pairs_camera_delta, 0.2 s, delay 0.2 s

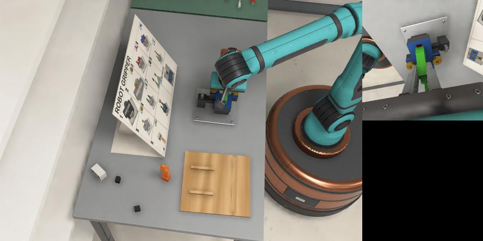R 152 -103 1347, 2 18 98, -99 -11 4, 17. Camera 2082, 2 -52 -85

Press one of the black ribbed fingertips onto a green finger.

position x=+0 y=-3 z=-4 grip=+14
